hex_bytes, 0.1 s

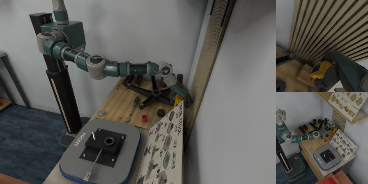R 239 518 652, 0 100 0, 96 0 -28, 61, tips 15 10 124, 21 85 125, 4 86 125, -13 86 122, -26 84 110. Base. Camera 1429, 1 57 82, 100 -2 0

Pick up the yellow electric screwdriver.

7FE7FB80480080080059C800800800800800800800800800800800800800800800800800800
